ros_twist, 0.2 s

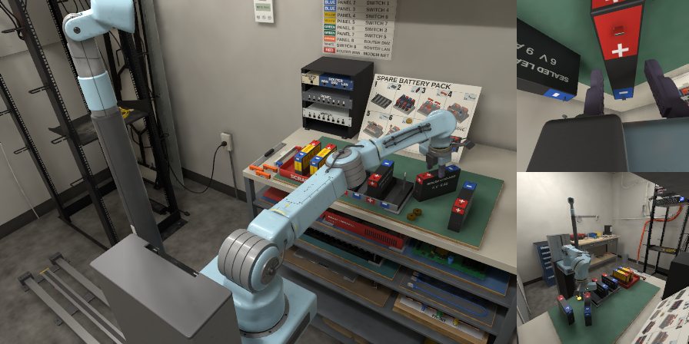R 766 -237 119, 17 -12 -98, 56 83 0, 45. Base. Camera -372 -425 836, 64 55 -54, 60 -79 -9

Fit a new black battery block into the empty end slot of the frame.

twist: {linear: {x: 0.007, y: 0.009, z: -0.064}, angular: {x: 0.00, y: 0.00, z: 0.00}}
gripper: {position: 0.045}
cmd_vel: {linear: {x: 0.000, y: 0.000}, angular: {z: 0.00}}
